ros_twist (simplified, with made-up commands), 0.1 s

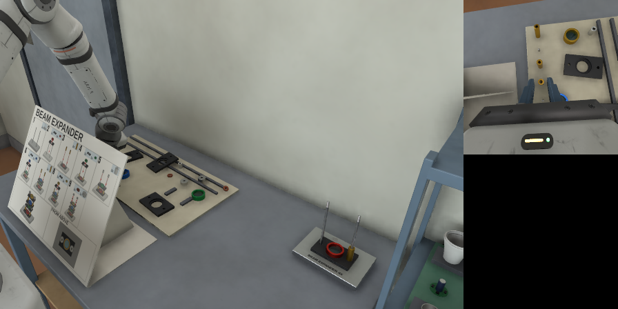R 524 353 61, 0 53 -85, 100 -2 -1, 26. Base. Camera 93 -557 629, 65 57 -51, 66 -75 0

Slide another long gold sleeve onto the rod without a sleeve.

twist: {linear: {x: -0.005, y: -0.004, z: -0.038}, angular: {x: 0.00, y: 0.00, z: 0.00}}
gripper: {position: 0.026}
cmd_vel: {linear: {x: 0.000, y: 0.000}, angular: {z: 0.00}}
